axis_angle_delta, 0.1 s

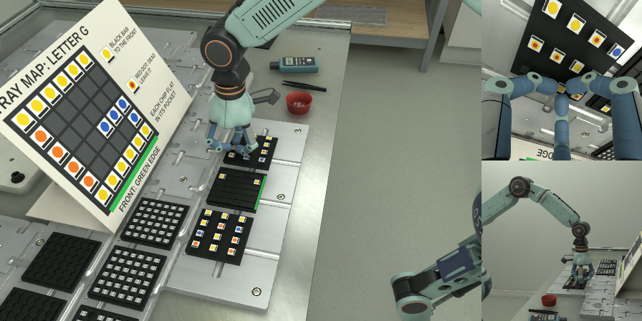R 543 -197 12, 0 -1 -100, 27 96 -1, 12, tips 0 -14 132, 12 7 133, -12 7 133. Base. Camera 508 445 606, 3 -71 -70, -100 1 -5

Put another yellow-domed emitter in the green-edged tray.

position: 0.0 0.0 0.0; gripper: 0.0; thumb: 0.0 0.4 0.0; index: -0.4 -0.3 0.0; middle: 0.4 -0.2 0.0
